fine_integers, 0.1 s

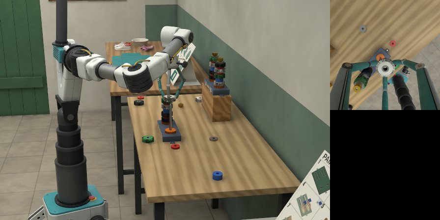R 413 -345 220, -1 0 -100, -100 4 1, 50, tips 0 -30 199, 28 16 199, -28 16 199. Base. Camera -483 -2220 917, 40 85 -34, 91 -42 0
41332,-34464,21977,21667,-22660,-56,5023,0,-3036,19862,2752,1644,19927,-2773,1624,19910,0,0,0

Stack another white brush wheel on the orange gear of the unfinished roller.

43142,-31912,21943,21700,-22705,-35,3562,0,-1288,19433,311,128,19136,-320,119,19121,4,7,4
